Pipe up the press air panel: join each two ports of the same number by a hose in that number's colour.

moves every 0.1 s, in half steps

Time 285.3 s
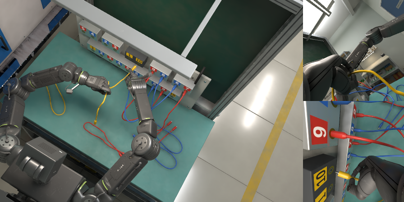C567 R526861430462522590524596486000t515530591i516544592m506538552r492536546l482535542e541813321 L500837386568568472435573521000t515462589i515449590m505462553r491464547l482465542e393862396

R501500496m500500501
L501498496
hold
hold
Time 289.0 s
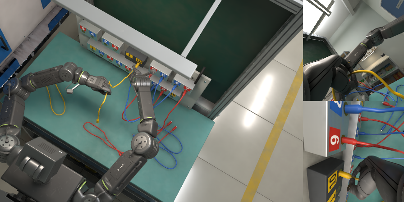C567 R530859433462522590524596486000t515531590i516544592m506538553r492536546l482535542e540816322 L501837386568568472435573521000t515462589i515449590m505462553r491464547l482465542e394862396

hold
Rr500500501
Rt502515490i503487489m500500502l500500501
Rt500502498i500501497m500499504r500498505l501498505
Rt500492501i499513500m500498507r500498507l501497505
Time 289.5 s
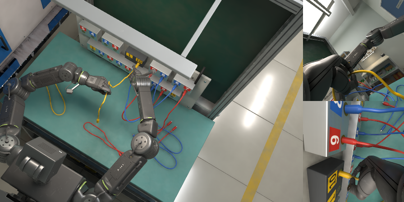C567 R530858433462522590524596486000t514531589i516546591m506537555r492535549l482534545e540816322 L500837386568568472435573521000t515462589i515449590m505462553r491464547l482465542e393862396

Rt499489502i498514500m500499507l501498506
Rt500488502i498513500r500499504
Rt500494500i499505500m500501503r500500503
Rt500499499r500500503
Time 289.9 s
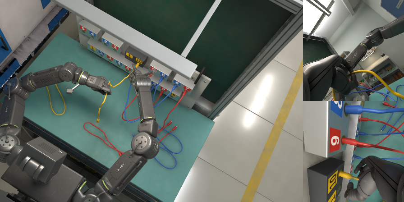C567 R530859433462522590524596486016t514520591i514559591m506537562r492534555l482532549e540816322 L501837386568568472435573521000t515462589i515449590m505462553r491464547l482465542e393862396

Ri500499500l500500501
hold
Ri500499500
Rm499500501
R500498494
R505494478m499499501 L497498495
R510488457r499500500 L496498492
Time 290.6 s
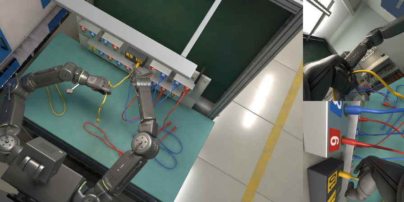C567 R530858432462522590524596486014t514521590i514558591m505537563r492534556l482532550e541816322 L500837386568568472435573521000t515462589i515449590m505462553r491464547l482465542e393862396

R503484422 L496498489
R492480391r500500499 L495500488
R473480367m500501499e542440394 L495500488
R461480354499500502500e546458387 L493498486
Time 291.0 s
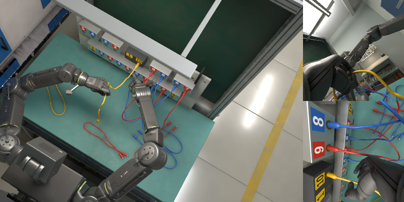C567 R530856417463522590524596487014t514521590i514558591m505536563r492534556l482532550e548807308 L500837385568568472435573520000t515462589i515449590m505462553r491464547l482465542e392862396

R449484352494500508500e548484387 L493498486
R448490354487502515500e546502395 L495500488
R444500361476506532500 L495500488
R442510370464512546500 L493500489
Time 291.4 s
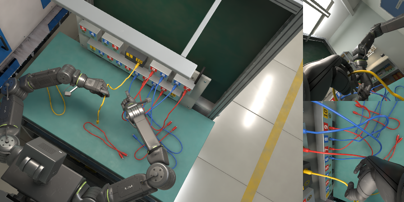C567 R521854392463524590516597481014t514521590i514558591m505537562r492534556l482532550e555804288 L499837383568568472435573521000t515462589i515449590m505462553r491464547l482465542e391862396

R442520386455514559500 L493498489
R446524402452516564500 L492498491
R452528418450516568500 L493498489
R454530424450516568500 L493500489
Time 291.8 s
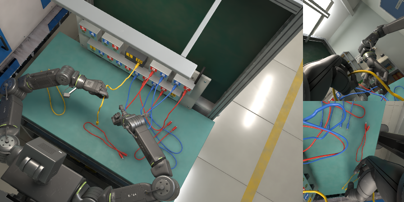C567 R512858374461533586479588457014t514521590i514558591m505537562r492534556l482532550e560810279 L498837381568568472435573521000t515462589i515449590m505462553r491464547l482465542e390862396

R456530429450516568500e521546478 L493500486
R454530430449516567500 L492500488
R456530431449516567500 L492498488
R456532431450518568500 L492498488
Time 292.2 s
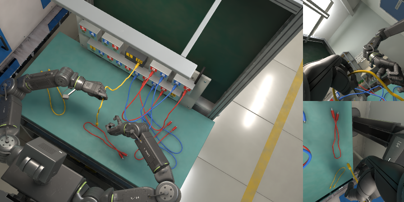C567 R504864362455541579444557439014t514521590i514558591m505537562r492534556l482532550e564818275 L497837379568568472435573521000t515462589i515449590m505462553r491464547l482465542e389862395

R457532433452518567500 L493498489e494494500
R459530434453516565500 L495500490e494494500
R465524445459514555500 L495498490
R475518458470510542500 L495498490
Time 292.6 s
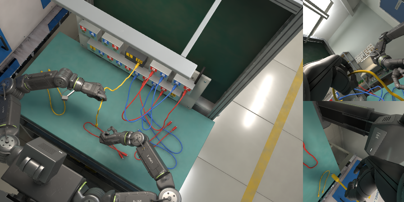C567 R497869351447543573424514437014t514521590i514558591m505537562r492534556l482532550e566828269 L496837378568568472435573521000t515462589i515449590m505462553r491464547l482465542e387861395

R484510476482506524500 L495498493
R492506488
hold
hold
